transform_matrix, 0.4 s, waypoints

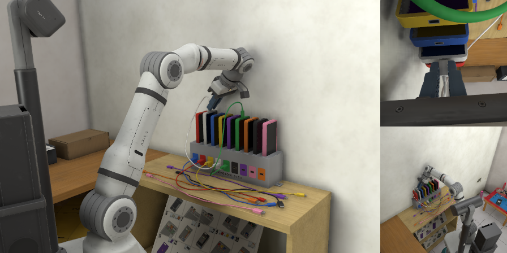R 575 332 249, -16 61 -78, -94 -33 -6, 12. Camera -184 -921 532, 45 86 -24, 88 -47 -4
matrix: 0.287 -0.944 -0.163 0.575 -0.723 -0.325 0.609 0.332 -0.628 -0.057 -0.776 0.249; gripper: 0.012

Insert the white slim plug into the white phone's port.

matrix: 0.287 -0.944 -0.163 0.575 -0.723 -0.325 0.610 0.334 -0.629 -0.058 -0.775 0.241; gripper: 0.027
